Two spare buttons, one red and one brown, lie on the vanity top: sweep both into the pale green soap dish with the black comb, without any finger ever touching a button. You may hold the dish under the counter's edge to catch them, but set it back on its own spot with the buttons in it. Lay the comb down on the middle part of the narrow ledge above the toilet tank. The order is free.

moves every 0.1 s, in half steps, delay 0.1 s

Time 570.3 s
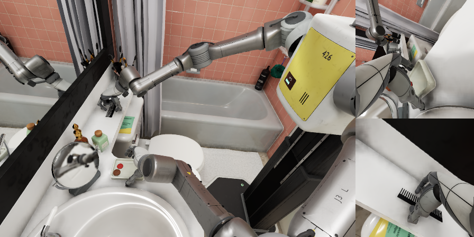C542 R433661436500600496400500504024t515523622i517579624m507547575r489544567e541586463 L476657350447585498510503401103t509508633i525389635m507388636r489391631e556585262

Rr500499503 Lm500502500
R504490501r500500502 L504490501i500499500
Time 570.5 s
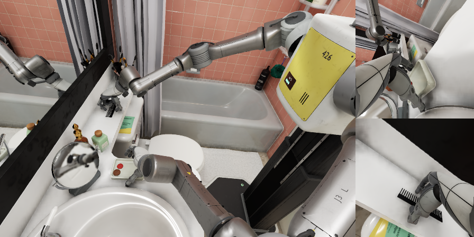C542 R433661436500600496400500504025t515522622i517579624m507547579r489544570e541586463 L476657350447585498510503401103t509508634i525388635m506389636r489390631e556585262

R504474501 L508476501
R514456501500494500500e498476532 L517458497i500501500
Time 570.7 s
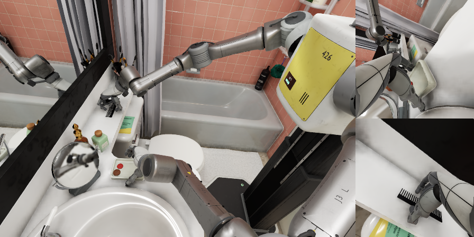C542 R433660436500600496400500504025t515522622i517580624m507547580r489543571e541586464 L476656350447585498510503401102t509508634i525389635m507390636r489390631e556585262

R531442500500484500500 L526442493i500501500
R547436501500474500500 L537434478i500501500
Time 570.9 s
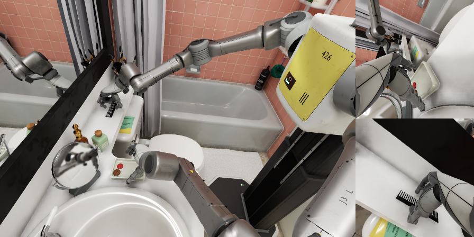C542 R435655436500600496400500501025t515522622i517580624m507547580r489544571e541584468 L477652349447585498510503401101t509508634i525391636m507390636r489390631e556583260

R557440499498466498500 L552430461
R562444497498462498500 L561432446
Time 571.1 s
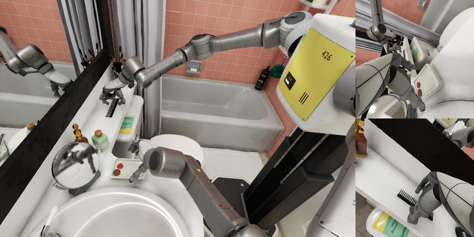C542 R439649436499600497400499490025t515522622i517580624m507547580r489544571e543580477 L482644347447585498510503401099t509508634i524395637m507390636r489390631e558579256

R562446497498462498500 L564434441
R551456497498468498500 L554444451
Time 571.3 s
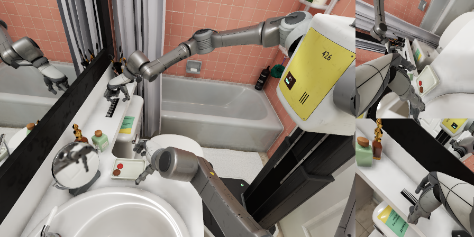C542 R446643435500600497403499477025t515522622i517580624m507547580r489544571e546577485 L488637341447585498510503401099t509508634i524395637m507390636r489390631e563573249

R537468499498476498500 L539460467
R522482500498486498500 L522480482
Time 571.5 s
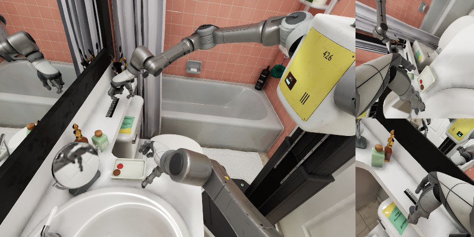C542 R451639435501600497406499467025t515522622i517580624m507547580r489544571e548573491 L493631336447585498510503401099t509508634i524395637m507390636r489390631e568567243

L508492491
L502498498
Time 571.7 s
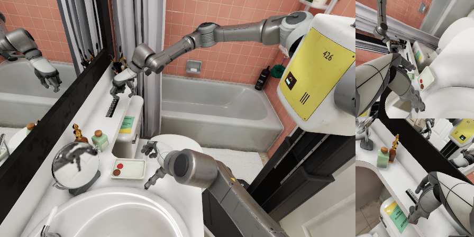C542 R452638435501600497407500463025t515522622i517580624m507547580r489544571e549571493 L495630334447585498510503401099t509508634i524395637m507390636r489390631e570564241

R502498500
hold
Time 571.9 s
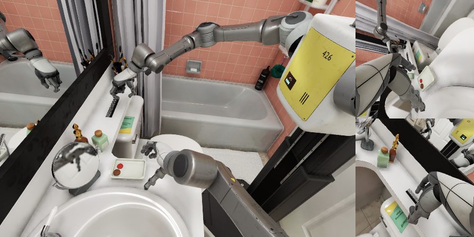C542 R452638435502600496407500463025t515522622i517580624m507547580r489544571e549571494 L495630334447585498510503401099t509508634i524395637m507390636r489390631e570564241

hold
hold
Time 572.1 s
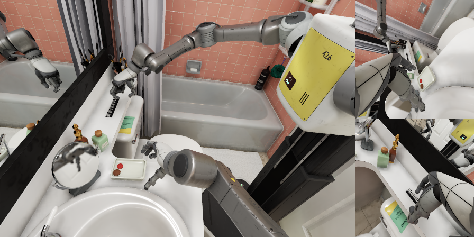C542 R452638435502600496407500463025t515522622i517580624m507547580r489544571e549571494 L495630334447585498510503401099t509508634i524395637m507390636r489390631e570564241

R502496500 L504498501
hold
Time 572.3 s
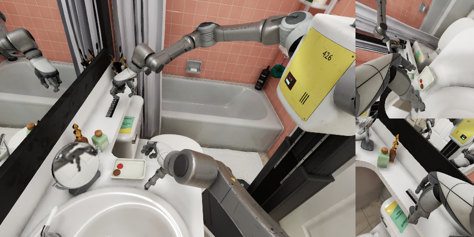C542 R452638435502600496407500463025t515522622i517580624m507547580r489544571e549571494 L495630334447585498510503401099t509508634i524395637m507390636r489390631e570564241

hold
hold
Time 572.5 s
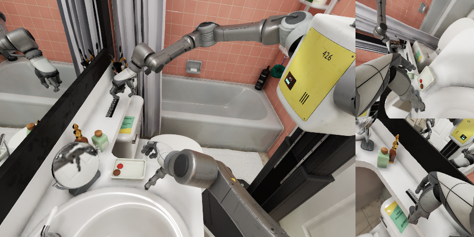C542 R452637435502600496407500463025t515522622i517580624m507547580r489544571e549571494 L495630334447585498510503401099t509508634i524395637m507390636r489390631e570564241

R504498501
hold
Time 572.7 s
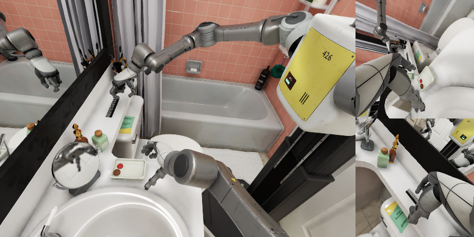C542 R452637435502600496407500463025t515522622i517580624m507547580r489544571e549571494 L495630334447585498510503401099t509508634i524395637m507390636r489390631e570564241

L502498500
hold
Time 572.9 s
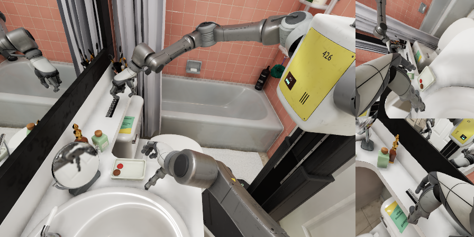C542 R452637435502600496407500463025t515522622i517580624m507547580r489544571e549571494 L495630334447585498510503401099t509508634i524395637m507390636r489390631e570564241

hold
hold
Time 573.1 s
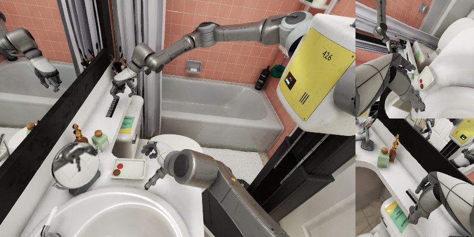C542 R452637435502600496407500463025t515522622i517580624m507547580r489544571e549571494 L495630334447585498510503401099t509508634i524395637m507390636r489390631e570564241

done
